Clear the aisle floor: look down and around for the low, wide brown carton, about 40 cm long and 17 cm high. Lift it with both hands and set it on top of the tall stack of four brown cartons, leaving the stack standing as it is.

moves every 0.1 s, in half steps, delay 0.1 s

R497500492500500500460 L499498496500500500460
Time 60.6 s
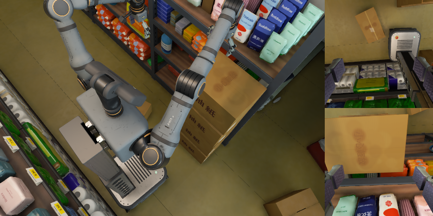C567 R565731417500600500437500577106e526701350 L473751457500600500564500423106e405676415

R498506497502502503460 L498506497498498501460
R498514501505504506460 L493522498494494502460
R500524510509508511460 L489546499488486502460
R501534517511510517460e527552509 L483570501482480504460
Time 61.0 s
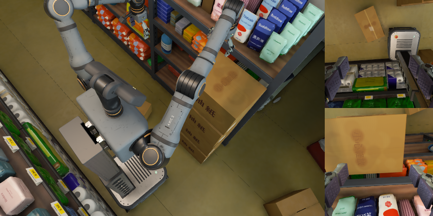C567 R564733418498600501438498578090e526702350 L472753457499600498565499424089e405676416

R500548526516514523460e538570513 L477594503477474506460
R498560530518518529460e541588513 L471612502472468507460
R496570531521520532460e542604510 L469622499471466508460
R494572528522520534460 L465626497471464508462
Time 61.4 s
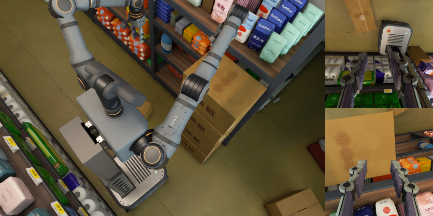C567 R565741423485598511446483582032e532712352 L468770458498599483576491436031e402686426

R491572520523522535500 L461628495472462507500
R490570516523522535500 L457628494472462507500
R487568513520522535500 L454626490474460506500
R485566510520522535500 L450626489474460506500
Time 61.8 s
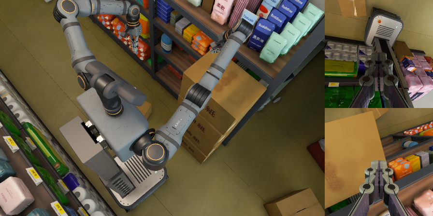C567 R564753428468591526462463585000e537732353 L462792458500594466589484456000e398703437

R481564505520522535500 L448624485475460504500
R478562495519522536500 L444624484477460506500
R472558484519522536500 L439620482478458505500
R465558472517522538500 L434618478480458503500
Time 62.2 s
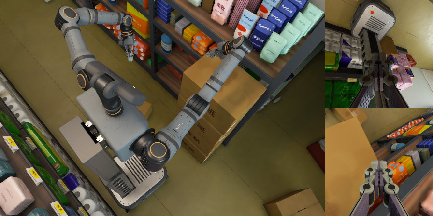C567 R561764430455580540482448583000e539751350 L454814456507588452596482481000e394719441

R455558456514522537500 L430614474481456502500
R446560441513522538500 L425612470484456502500
R436560429510520538500 L423606467484454502500
R430562418507518538500 L420602464487454503500e447576463
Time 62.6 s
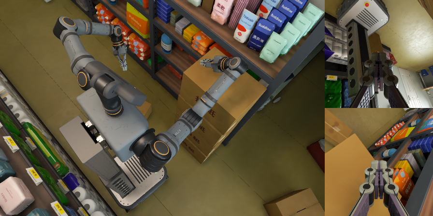C567 R553774423446565554506439579000e534773343 L442834453520582446598482509000e387733440

R426562413504516537500 L419596459488454502500e458556467
R425566412501516537500 L417592456490454503500e459550464
R423568416500514538500 L414586453491454502500e459542461
R425574419497514538500 L413582452494452502500
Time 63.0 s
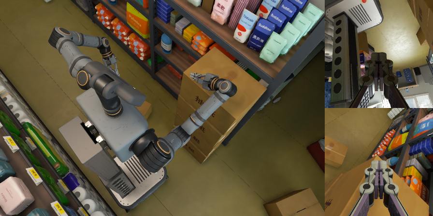C567 R541785409440551562528440575000e522794330 L429851446534577447592485536000e379744434

R429578426495512539500 L412578450494452502500
R432586434495512542500 L412574450495452504500
R439594446494510543500 L412570447497452502500
R449602459492508545500 L412566444498452504500
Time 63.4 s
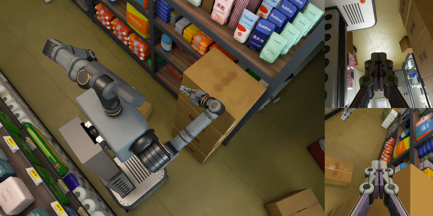C567 R529799397435537566547451573000e509806313 L414865438548576455578487561000e371752425

R462610471489506544500 L411562443499452506500
R472616484489506544500 L413560442499452506500
R479620496492504545500 L411558440501452507500
R485624504492504545500 L413556439501452507500
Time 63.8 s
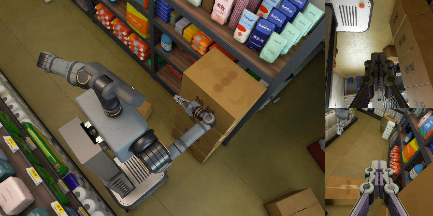C567 R523818393430523567560469573000e501810303 L399876429557576469558489581000e364759412

R488626507491506543500 L413554439501452507500
R490626510490508542500 L415552438501452507500
R489620509490508539500 L421548440501454507500
R491606507489510534500 L428544445501458507500
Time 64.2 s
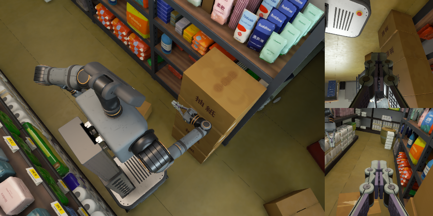C567 R521839395428507569568489573000e503809304 L385885419560579486533491594000e360765397

R491586505490508529500 L441536455501466507500
R492564503491508520500 L454526465501474507500
R494540502494506512500 L470516475501484504500
L484508487
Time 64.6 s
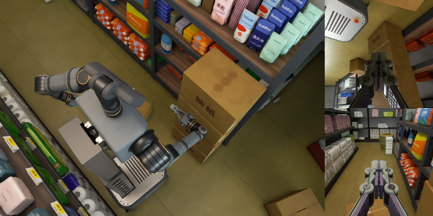C567 R519853396430498572572504570000e510807310 L375891412559581498514491599000e360770387

R499506498
R500500497497500500500
hold
hold
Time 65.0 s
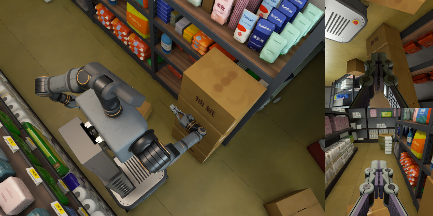C567 R519855396431499573572506569000e511806311 L374892411559581500512491599000e360771385

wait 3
R500498497 L500496497
hold
hold
R500498497 L500498497500498500500
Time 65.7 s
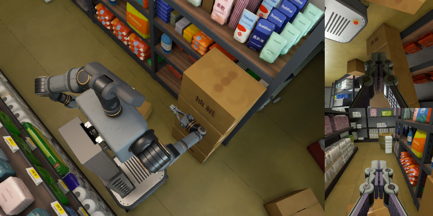C567 R519855396431499573572506569000e510806311 L374892411559581500512491599000e360771385

hold
R500498497
L502498499500500500500
hold
R500504497e500504500 L502502499
R500512497e500514500 L499510498e500512500
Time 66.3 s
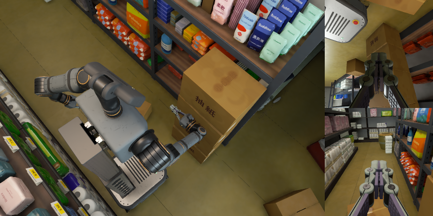C567 R519855396431499573572506569000e510806310 L374892411559581500512492599000e360771385

R500522497e500524500 L499522498e500524500
R500534497e500536500 L499534498e500536500
R502544499e501544502 L502544499e500546500
R502554499e505550503 L502554499e502556499
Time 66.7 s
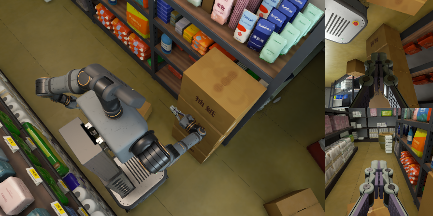C567 R519858396431499573572506569000e510810311 L374895411559581500512492599000e360774385

R502562499e509550508 L500562497e506566498
R499562498e508550507 L499562498e506566498
R499556498e504550505 L499556498e504560499
R499552498e501550502 L500552500e503554500
